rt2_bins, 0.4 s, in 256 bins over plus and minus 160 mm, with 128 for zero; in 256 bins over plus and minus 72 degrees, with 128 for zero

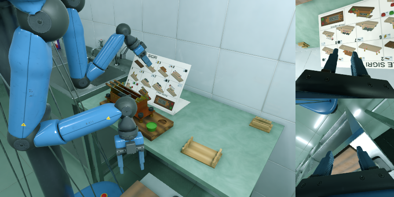R 264 -261 109, 2 -26 -96, 100 8 0, 63. L 417 315 276, 56 13 -82, -21 98 0, 36. Base. Camera 239 -783 704, 14 85 -51, 99 -16 0

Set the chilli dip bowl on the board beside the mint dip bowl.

0 128 128 128 128 128 128 85 130 134 130 128 126 129 157 128 128 128
